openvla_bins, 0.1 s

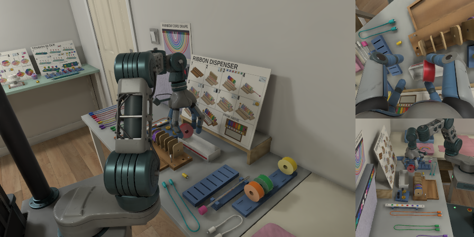R 38 44 916, 19 95 23, 54 -30 78, 82, tips 0 -50 157, 51 0 158, 0 51 158, -48 0 157. Base. Camera 605, -9 -88 -46

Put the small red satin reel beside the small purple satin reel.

110 122 138 123 111 119 125 128 128 128 128 128 128 128 128 128 128 128 128 128 128 128
